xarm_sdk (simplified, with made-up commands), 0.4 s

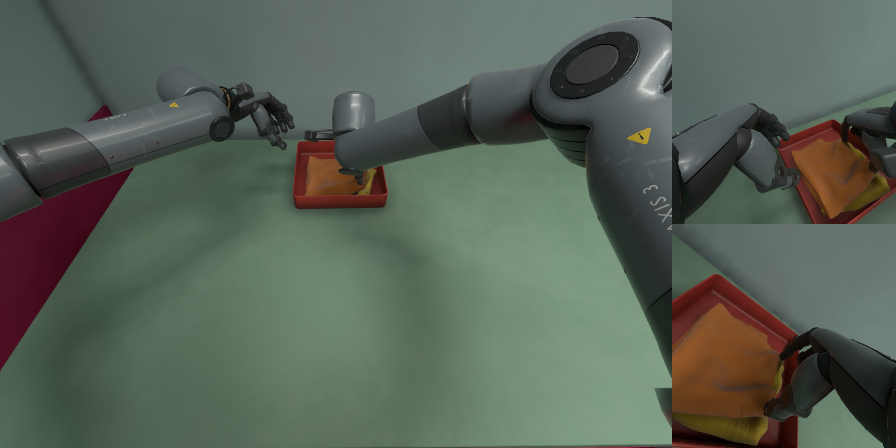R 730 -65 63, 0 -14 -99, 98 -22 3, 44, tips 17 5 124, 27 87 125, 6 44 75, -13 40 67. L 730 114 153, 6 -52 -85, -99 9 -13, 44, tips 17 -16 123, 26 -77 125, 6 -77 124, -15 -77 121. Base. Head 0 49. Camera 129 0 537, 66 0 -75, 0 -100 0
right.set_servo_cartesian([729.5, -65.5, 62.6, 178.2, 8.1, 77.2])
right.set_gripper_position(389)
right.move_thumb(16.8, 5.1, 123.9)
right.move_index(27.2, 87.4, 125.2)
right.move_middle(5.6, 43.7, 75.0)
right.move_ring(-13.1, 40.3, 66.7)
left.set_servo_cartesian([729.7, 114.1, 153.0, -171.4, -30.7, -99.5])
left.set_gripper_position(391)
left.move_thumb(16.8, -16.2, 123.2)
left.move_index(26.3, -77.0, 124.6)
left.move_middle(5.6, -76.8, 124.3)
left.move_ring(-15.3, -77.3, 121.0)
base.move(0.0, 0.0, 0.0)
head.move(-0.1, 48.7)

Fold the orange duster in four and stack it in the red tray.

right.set_servo_cartesian([729.9, -64.6, 53.2, 177.6, 8.5, 76.1])
right.set_gripper_position(385)
right.move_thumb(17.0, 5.9, 123.9)
right.move_index(27.3, 86.8, 125.4)
right.move_middle(5.6, 43.7, 75.1)
right.move_ring(-13.1, 40.4, 67.2)
left.set_servo_cartesian([729.6, 114.0, 153.0, -171.4, -30.7, -99.5])
left.set_gripper_position(394)
left.move_thumb(16.4, -16.1, 123.0)
left.move_index(26.2, -77.1, 124.6)
left.move_middle(5.6, -76.9, 124.3)
left.move_ring(-14.9, -77.4, 121.0)
base.move(0.2, 0.0, 0.0)
